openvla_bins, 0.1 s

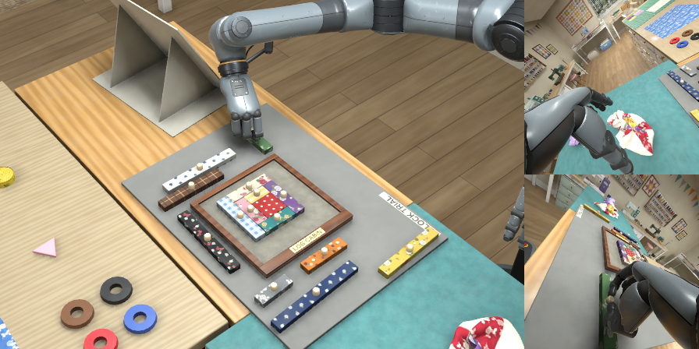R -28 -87 1637, 2 76 65, 24 63 -74, 2, tips 17 31 107, 25 55 109, 6 44 73, -13 41 65. L 404 57 1116, 0 71 70, 58 -57 58, 96, tips 17 13 122, 29 -106 123, 6 -107 125, -18 -107 121. Camera 1114, 0 -71 -70

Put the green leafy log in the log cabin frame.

128 126 126 128 128 128 1 128 130 128 128 126 127 128 128 127 128 128 127 128 128 128 128 128 128 255 128 128 128 128 128 128 128 128 128 128 128 128
